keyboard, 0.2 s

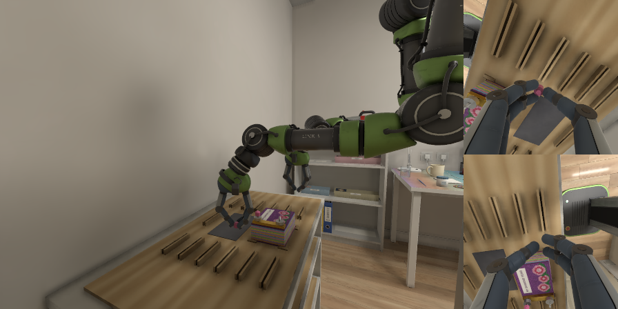R 244 225 798, 0 100 0, 85 0 -52, 4, tips 0 -11 145, 12 10 147, -12 10 146. L 3 255 571, 0 100 0, -100 0 6, 5, tips 0 12 144, 12 -12 146, -12 -10 145. Base. Camera 357, 0 11 99, 100 3 0

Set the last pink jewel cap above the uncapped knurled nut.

L> d41 r12 w16 x5
